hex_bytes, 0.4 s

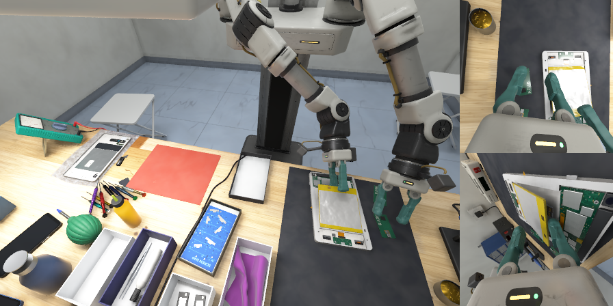R 261 468 317, 0 62 -78, 3 78 62, 37. L 333 443 222, -28 77 -58, -90 0 43, 30. Camera 513, -4 72 69, 100 5 0

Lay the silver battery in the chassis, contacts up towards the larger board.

7E987E7FF5ED8247BB7C380080080080080080093D
